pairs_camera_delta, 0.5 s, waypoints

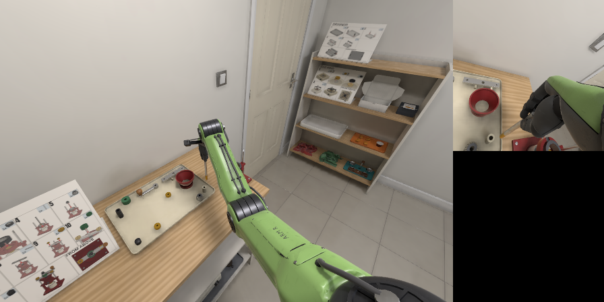R -93 29 802, 0 79 61, -27 -59 76, 0, tips 16 39 124, 23 53 125, 6 54 125, -10 43 56. Base. Camera 1581, 0 -80 -61

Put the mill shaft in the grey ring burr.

position x=+128 y=-77 z=+8 rotation rx=+2.7 ry=+13.7 rz=+9.6 thumb thumb_x=+1 thumb_y=+9 thumb_z=-3 index index_x=-1 index_y=-4 index_z=-1 middle middle_x=+0 middle_y=-5 middle_z=-2 ring ring_x=+0 ring_y=-1 ring_z=+0 | base forward=+0 left=+0 turn_left=+0.0
